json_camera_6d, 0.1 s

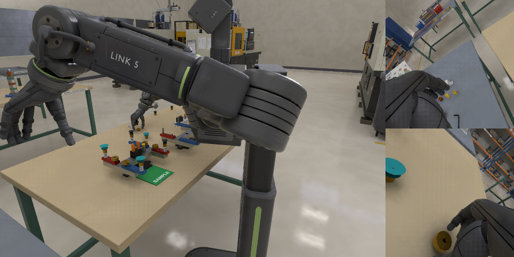R -324 -3 1415, 0 93 36, -73 24 -64, 27, tips 13 11 105, 13 66 106, 5 36 63, -8 34 56, -18 33 50. L -268 18 434, 0 93 36, 98 7 -19, 81, tips 13 10 103, 18 -89 104, 3 -89 105, -11 -90 102, -24 -88 86. Base. Camera 521, 0 -93 -36
{"right": {"position": [-0.324, -0.003, 1.415], "rotation": [0.689, 0.260, -0.677, -0.725, 0.245, -0.644], "gripper": 0.027, "thumb": [0.013, 0.011, 0.105], "index": [0.013, 0.066, 0.106], "middle": [0.005, 0.036, 0.063], "ring": [-0.008, 0.034, 0.056], "little": [-0.018, 0.033, 0.050]}, "left": {"position": [-0.268, 0.018, 0.434], "rotation": [0.205, -0.351, 0.914, 0.979, 0.070, -0.193], "gripper": 0.081, "thumb": [0.013, 0.010, 0.103], "index": [0.018, -0.089, 0.104], "middle": [0.003, -0.089, 0.105], "ring": [-0.011, -0.090, 0.102], "little": [-0.024, -0.088, 0.086]}, "base": [0.000, 0.000, 0.000]}

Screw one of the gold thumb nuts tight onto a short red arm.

{"right": {"position": [-0.323, 0.001, 1.417], "rotation": [0.688, 0.262, -0.676, -0.725, 0.246, -0.643], "gripper": 0.021, "thumb": [0.013, 0.015, 0.105], "index": [0.013, 0.060, 0.106], "middle": [0.005, 0.036, 0.063], "ring": [-0.008, 0.034, 0.056], "little": [-0.018, 0.032, 0.050]}, "left": {"position": [-0.267, 0.018, 0.434], "rotation": [0.205, -0.351, 0.914, 0.979, 0.071, -0.192], "gripper": 0.081, "thumb": [0.013, 0.010, 0.103], "index": [0.018, -0.089, 0.104], "middle": [0.003, -0.089, 0.105], "ring": [-0.011, -0.090, 0.102], "little": [-0.024, -0.088, 0.086]}, "base": [0.000, 0.000, 0.000]}
